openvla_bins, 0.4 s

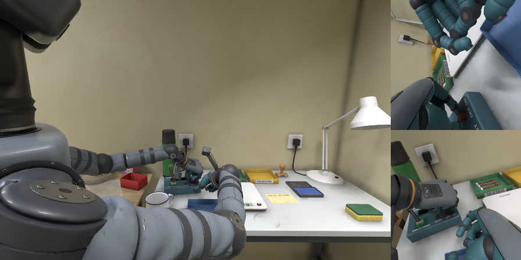R 6 229 765, -69 60 40, 42 -12 90, 14, tips 17 26 107, 17 68 108, 6 43 74, -10 40 66, -21 39 60. L -10 237 909, -9 74 66, -98 4 -17, 1, tips 16 -33 125, 18 -53 125, 7 -44 66, -10 -40 59, -21 -39 54. Camera 471, 0 -98 -20

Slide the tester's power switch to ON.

130 129 129 128 128 128 39 128 128 128 128 128 128 128 128 128 128 128 128 128 128 128 139 125 129 128 128 128 0 129 122 124 129 134 123 128 127 126 127 127 127 128 127 126
